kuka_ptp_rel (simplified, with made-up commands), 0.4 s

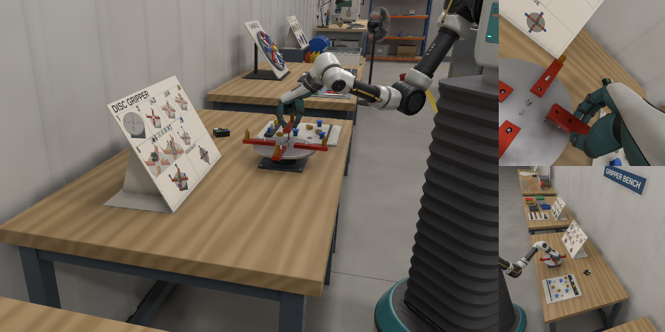R joints 22 8 90 -20 -83 37, 527 -363 929, -2 -8 -100, 74 -67 4, 18, tips 15 29 124, 23 62 126, 6 63 125, -10 43 56, -22 42 50. Torso joints 412. Base. Camera 1262 847 1327, -41 -84 -36, -90 43 1

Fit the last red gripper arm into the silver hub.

PTP_REL {A1 -0.07, A2 0.03, A3 -0.17, A4 0.03, A5 0.22, A6 0.09}
GRIP(3.4)
